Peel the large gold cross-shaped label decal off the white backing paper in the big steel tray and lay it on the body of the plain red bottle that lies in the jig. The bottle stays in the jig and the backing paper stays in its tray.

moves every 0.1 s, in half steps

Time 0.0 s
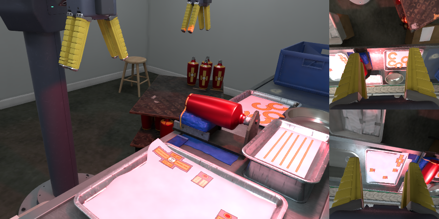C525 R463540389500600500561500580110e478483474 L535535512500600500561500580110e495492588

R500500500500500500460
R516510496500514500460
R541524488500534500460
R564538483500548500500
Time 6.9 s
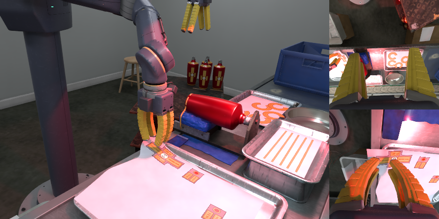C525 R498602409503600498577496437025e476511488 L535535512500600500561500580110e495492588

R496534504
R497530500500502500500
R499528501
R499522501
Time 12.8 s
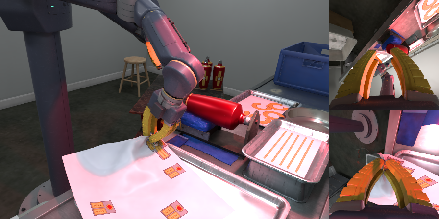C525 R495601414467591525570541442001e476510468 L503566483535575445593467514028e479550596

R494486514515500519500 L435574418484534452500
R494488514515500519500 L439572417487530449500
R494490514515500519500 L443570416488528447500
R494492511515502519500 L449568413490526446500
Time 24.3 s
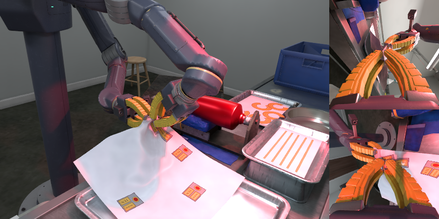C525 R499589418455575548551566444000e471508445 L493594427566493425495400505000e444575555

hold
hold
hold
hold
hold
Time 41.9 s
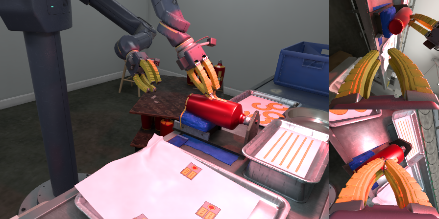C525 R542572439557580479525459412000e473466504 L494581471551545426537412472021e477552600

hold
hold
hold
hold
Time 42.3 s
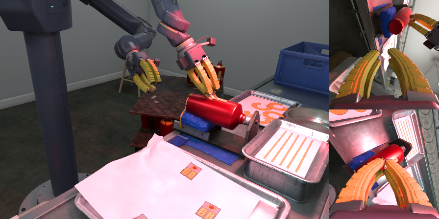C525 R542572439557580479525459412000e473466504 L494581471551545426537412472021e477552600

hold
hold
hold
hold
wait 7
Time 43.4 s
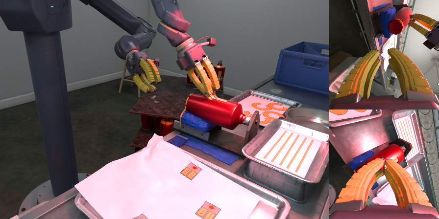C525 R542572439557580479525459412000e473466504 L494581471551545426537412472021e477552600

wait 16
R500500500500500500516
R500498500
R499496501
R497494503
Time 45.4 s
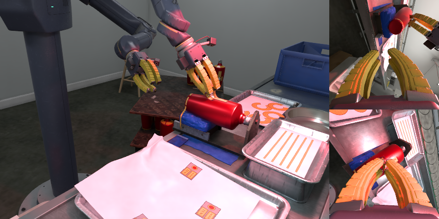C525 R542571439557580479525459412010e473466504 L494581471551545426537412472021e477552600

R491492506504500504500
R489486508507500510500
R489480508511500514500e495456472
R490476510512498519500e493462476
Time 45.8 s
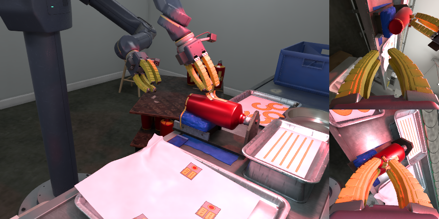C525 R541569441553583482526463411017e472460501 L494581471551545426537412472021e477552600

R491476506507490521500
R499478499500484525500
R507482490497480525500
R513488485497478525500
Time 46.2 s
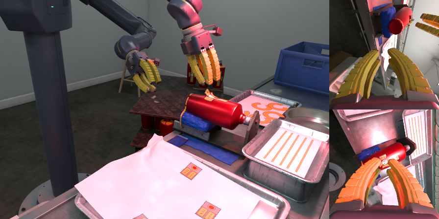C525 R540564441538592489541472413017e471456497 L494581471551545426537412472021e477552600

R516496479497476525500
R519504476498476524500
R520514478501478524500
R519520479501478524500
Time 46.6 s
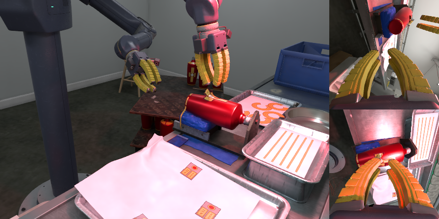C525 R544564436522597494560481422017e474464489 L494581471551545426537412472021e477552600

R514524483501476524500e518562458
R509524489502476523500e515566463
R504524496504476521500e510564462
R501522496505478520500e508556462
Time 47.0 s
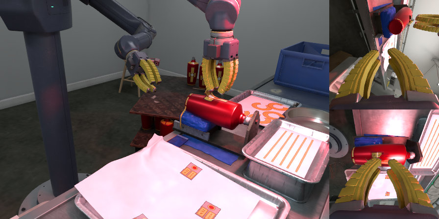C525 R546569434505600498575495434017e477477480 L494581471551545426537412472021e477552600

R501514499504486513500
hold
hold
hold
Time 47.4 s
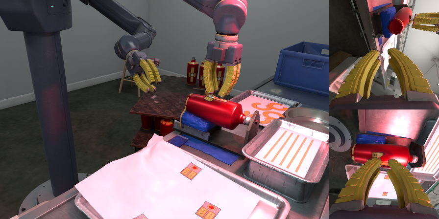C525 R546571433499600500579500439017e478482477 L494581471551545426537412472021e477552600

R500502500
R497504503499500499500
R493506504e500502523
R493508504499500499500e500506525
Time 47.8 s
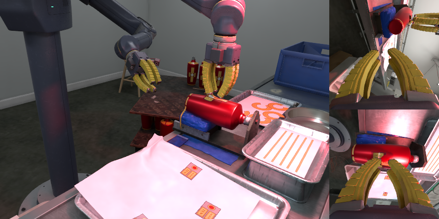C525 R545572434500600499579499439017e478482479 L494581471551545426537412472021e477552600

R496510504497500497500e500508523
R497510503e500506517
R499508504499500499500
R499510501499500499500
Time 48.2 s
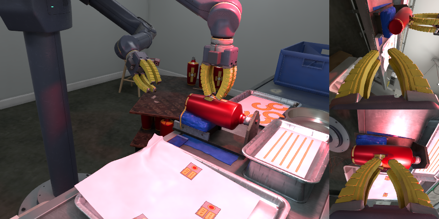C525 R545574435502600498579497439017e478484482 L494581471551545426537412472021e477552600

R499510501499500496500
R497510503
R499510501499500499500
R499512501499500499500
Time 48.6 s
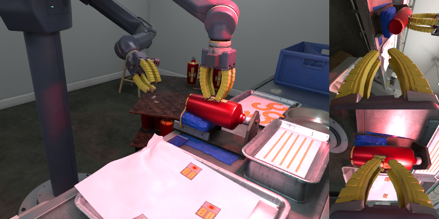C525 R544576435504600497579495439016e478484484 L494581471551545426537412472021e477552600

R500500500500500500500
R500500500500500500500
hold
R499500501
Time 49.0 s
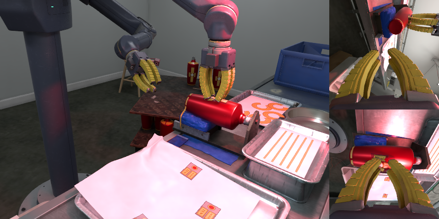C525 R544576435505600497579494439017e478484485 L494581471551545426537412472021e477552600

hold
hold
hold
hold
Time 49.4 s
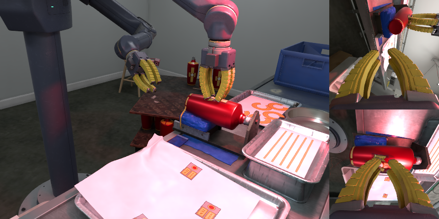C525 R544576435504600497579494439017e478484485 L494581471551545426537412472021e477552600

R500502500499498499540
R500504500497498497540
R499504501499500499540
R500506500500500500540
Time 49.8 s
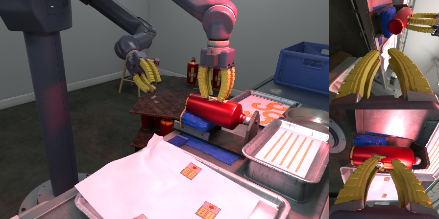C525 R544576435506600496579493439033e478484486 L494581471551545426537412472021e477552600

R500508500500500500540
R497510500499500501540
R496510501499500501529
R496510501
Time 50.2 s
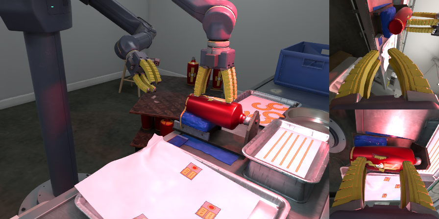C525 R544576435505600495579493439087e478484487 L494581471551545426537412472021e477552600

hold
R497506500
R497506500
hold
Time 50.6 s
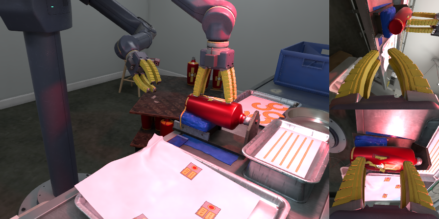C525 R544576436506600495579493439090e478484487 L494581471551545426537412472021e477552600

hold
hold
hold
R499484499500500500460
R497466497501500499460
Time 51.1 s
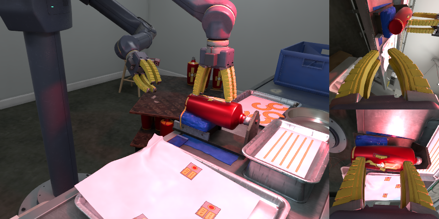C525 R544574435506600496579493439090e478484487 L494581471551545426537412472021e477552600

R496468493509500492460
R492484491517500486460
R489494486524500482460
R486494483524500482460
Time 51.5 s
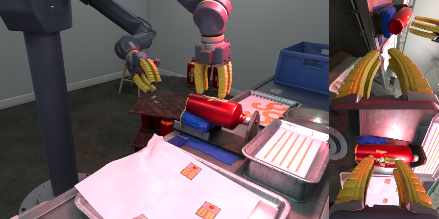C525 R542571433516598509578492438047e477476484 L494581471551545426537412472021e477552600

R485498481524500482460
R483502483524500482460e499486456
R486510486524500482500e501502460
R490518493524500482500e501516460
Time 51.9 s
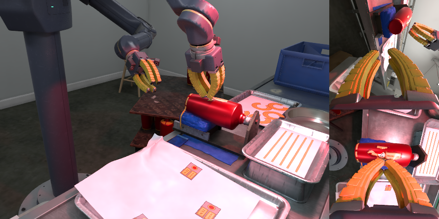C525 R539572430529592525577493437000e477473475 L494581471551545426537412472021e477552600

R499520499526500483500e502522462
R503518503523500483500e502524465
R503510503514500489500e502516479
hold
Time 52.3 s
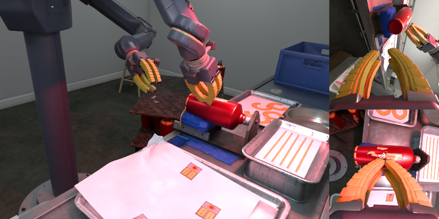C525 R539575430538585537576494436000e477477469 L494581471551545426537412472021e477552600

hold
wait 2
R503504503
R503508506e503514509
R503510506e504520513
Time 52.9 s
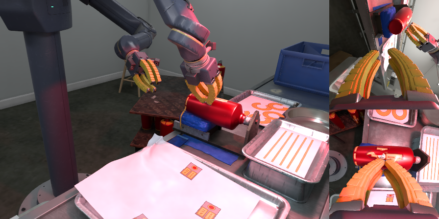C525 R539575431538585537576494436000e477478469 L494581471551545426537412472021e477552600

R503510506e503520511
R503512503e503520509
R504512504e501520510
R506510506e501520510
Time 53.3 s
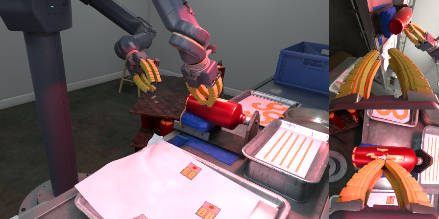C525 R540578432538585537576494436000e477482471 L494581471551545426537412472021e477552600

R503510506e501518510
R500500500e500496497
hold
hold
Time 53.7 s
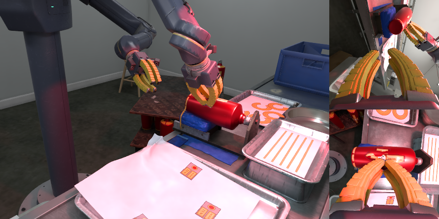C525 R540578432538585537576494436000e478483472 L494581471551545426537412472021e477552600

hold
hold
R500500500
R500496500
R497492497
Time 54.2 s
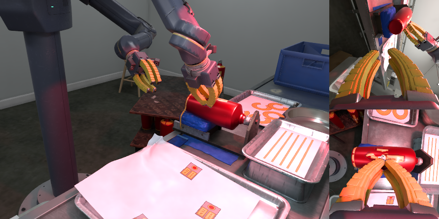C525 R540578432538585537576494436000e478482472 L494581471551545426537412472021e477552600

R493484493
R489474486
R490472487
R496484493
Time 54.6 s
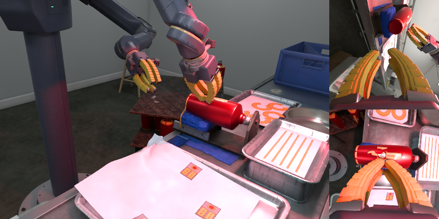C525 R538573430538585537576493436000e477479471 L494581471551545426537412472021e477552600

hold
hold
hold
R486492474494498506500
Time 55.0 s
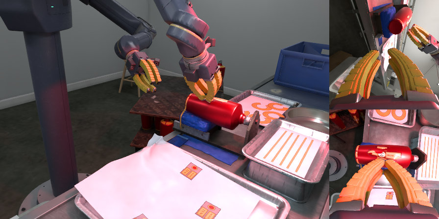C525 R538572429538585537577494436000e477478471 L494581471551545426537412472021e477552600

R473488449489498511500
R466492430487500513500
R464506423487500513500
R459518412486500514500
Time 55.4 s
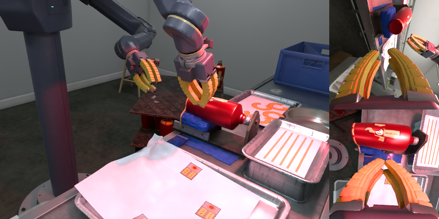C525 R530572414529591528578495437000e477479466 L494581471551545426537412472021e477552600

R456526403486500514500
R456534397486500514500
R454542395487498513500
R454550395486498511500
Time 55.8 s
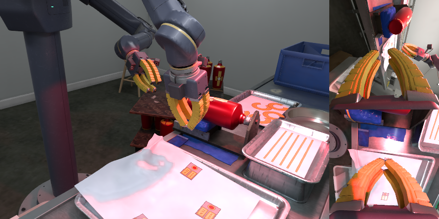C525 R520580392519596520579497438000e475488454 L494581471551545426537412472021e477552600

R455556399484500512500
R460564407484500512500
R466568419486500511500
R473570435486500511500
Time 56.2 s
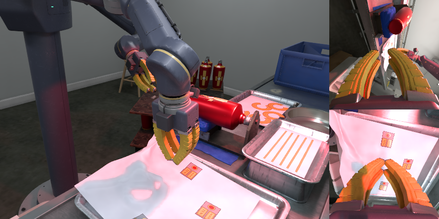C525 R512592375511599511579498439000e470502440 L494581471551545426537412472021e477552600

R478570449484500512500
R485570464484500512500
R490566476486500511500
R497540489
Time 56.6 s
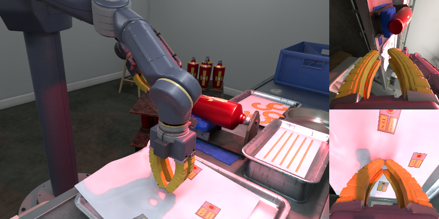C525 R508608366500600500579500439000e465517434 L494581471551545426537412472021e477552600

R499514496
hold
R501500501500500500500
hold
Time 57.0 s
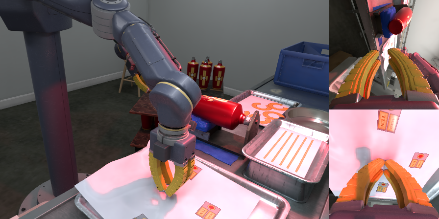C525 R508608365500600500579500439000e464518433 L494581471551545426537412472021e477552600

hold
R501500501e503492503
R500504503496500496500
R499508501493500493500
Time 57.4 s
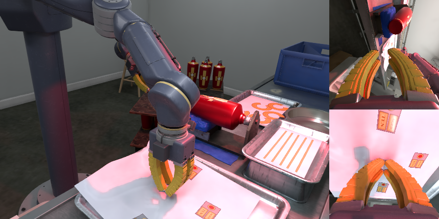C525 R508609366502600498579497439000e465517435 L494581471551545426537412472021e477552600

R497512503493500490500
R497512500493500490500
R499510501492500489500
R499510501490500490500
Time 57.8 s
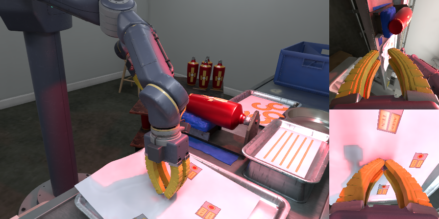C525 R508611366510599492579487439000e468518441 L494581471551545426537412472021e477552600

R499512501492500491500
R500512500493500490500
R504508496
R500500500500500500500
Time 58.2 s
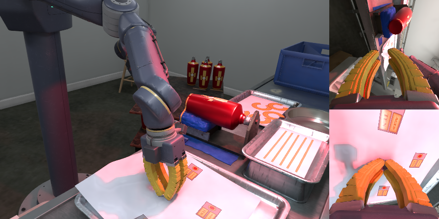C525 R508612366515598488578481440000e469519446 L494581471551545426537412472021e477552600

R497502500
R499502501
hold
hold
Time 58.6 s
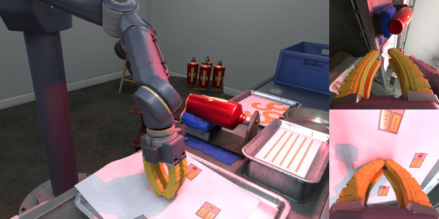C525 R507612366514598489578482440000e469519445 L494581471551545426537412472021e477552600

hold
R509504494499498499500
R516504488
R520504483499496499500
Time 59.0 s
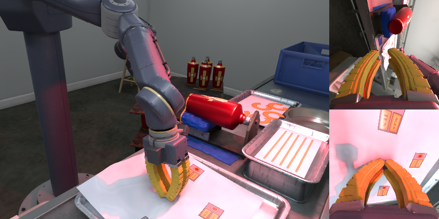C525 R510612364515598488579481441000e468519444 L494581471551545426537412472021e477552600

R521504482
R520504486499496501500
R516504488
R511504492
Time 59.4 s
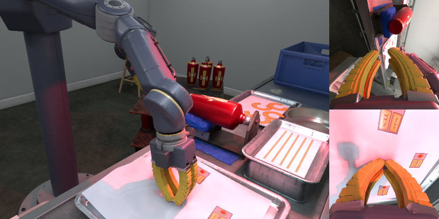C525 R513612362515598488580481443000e466521438 L494581471551545426537412472021e477552600

R507502493
R504494496
R501484499
R499466501
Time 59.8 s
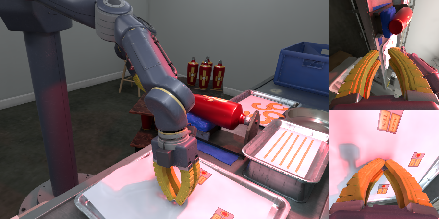C525 R514610361515598488580481443000e465521437 L494581471551545426537412472021e477552600

R493454504
R489442508
R487442513
R490462507
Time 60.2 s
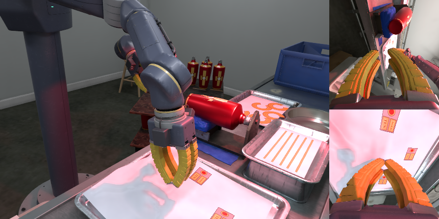C525 R512598363515598488580480443000e470512444 L494581471551545426537412472021e477552600

R496488501
hold
hold
R494474503500500500540
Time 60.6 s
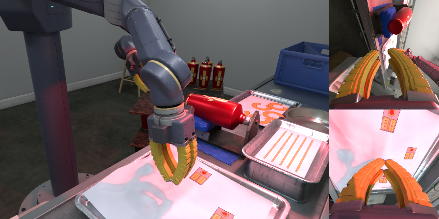C525 R511598363515598488580481443000e471511445 L494581471551545426537412472021e477552600

R487448507500500500540
R480428514500500500540e516438531
R470422518500500500540
R457418519500500500540
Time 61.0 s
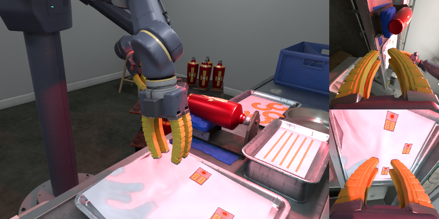C525 R506582366516598488580480443037e474499451 L494581471551545426537412472021e477552600

R447418523501500501540
R443424525501500501540
R442434523500500503540
R446446522500500503539
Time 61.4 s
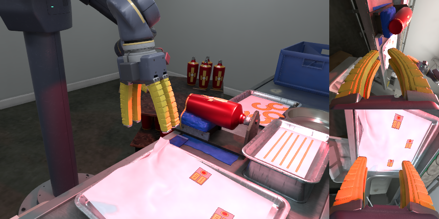C525 R495568370516598487580480443084e476486460 L494581471551545426537412472021e477552600

R454460516
R472478511
R490494504
hold
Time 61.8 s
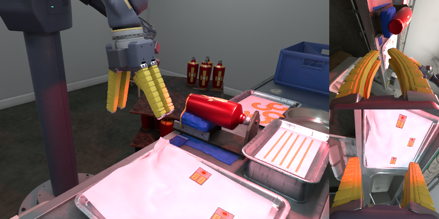C525 R489562373515598487580480443110e477481464 L494581471551545426537412472021e477552600

hold
hold
hold
R500500500
